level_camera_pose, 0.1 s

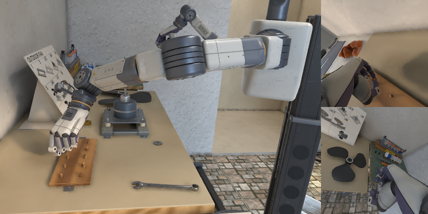R 34 156 1492, 0 100 0, -97 0 23, 10, tips 17 29 107, 17 65 108, 6 44 74, -10 40 66, -21 39 60. L -254 389 713, 0 100 0, 38 0 93, 2, tips 18 -34 106, 18 -58 108, 7 -45 62, -10 -43 56, -22 -42 51. Base. Camera 414, 2 31 95, 100 -6 0
R509539623500600500403500523010t500500500i500500500m500500500r500500500l500500500 L436597428500600500538500593002t500500500i500500500m500500500r500500500l500500500 B500500500

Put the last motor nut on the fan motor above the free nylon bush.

Rm500500499 L438596433500600501554499584000t501491496i502508495
